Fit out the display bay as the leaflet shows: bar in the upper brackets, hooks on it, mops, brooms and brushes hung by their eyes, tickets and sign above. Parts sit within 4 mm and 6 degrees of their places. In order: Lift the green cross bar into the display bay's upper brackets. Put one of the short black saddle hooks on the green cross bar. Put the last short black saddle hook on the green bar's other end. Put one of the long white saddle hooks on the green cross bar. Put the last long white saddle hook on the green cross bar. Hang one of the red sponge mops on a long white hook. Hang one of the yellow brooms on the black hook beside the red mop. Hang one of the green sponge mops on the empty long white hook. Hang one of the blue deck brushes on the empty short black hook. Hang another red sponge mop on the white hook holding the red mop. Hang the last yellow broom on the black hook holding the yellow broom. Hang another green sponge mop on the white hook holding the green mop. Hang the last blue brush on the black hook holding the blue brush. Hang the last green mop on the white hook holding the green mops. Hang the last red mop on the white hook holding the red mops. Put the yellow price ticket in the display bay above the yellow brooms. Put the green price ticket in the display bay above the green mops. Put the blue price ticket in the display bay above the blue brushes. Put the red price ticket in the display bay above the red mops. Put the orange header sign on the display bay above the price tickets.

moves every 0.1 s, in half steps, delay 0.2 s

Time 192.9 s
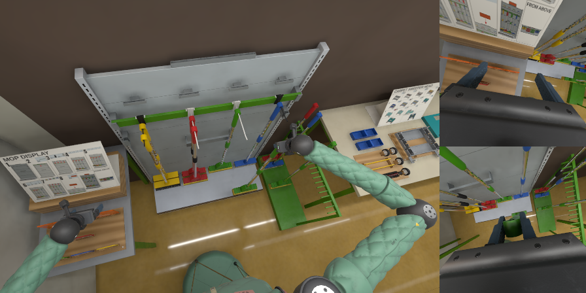C566 R593748363491591541598500522030e705705277 L374770289489586549598500522102e341697145

R403494481
R410494495
R420494508
R437496518
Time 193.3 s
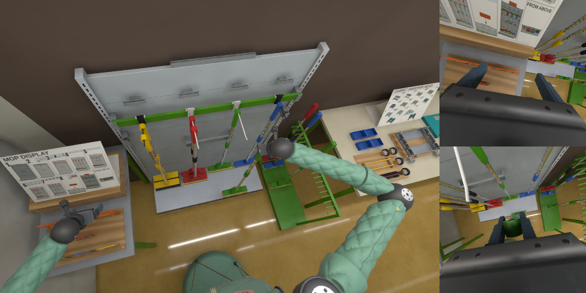C566 R571748359491591541598500522030e692710294 L374771290489586549598500522102e341697145

R454496519
R473494512e466502531
R486494502
hold
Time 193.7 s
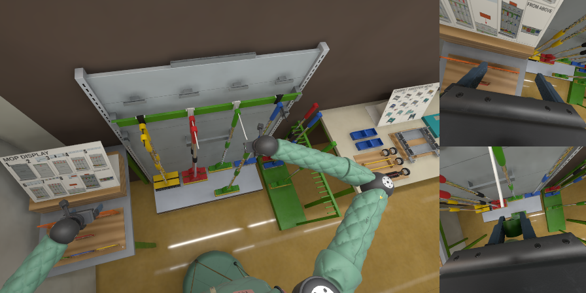C566 R559748363491591541598500522030e683712303 L374771290489586549598500522102e342697144

R502496496
hold
hold
hold
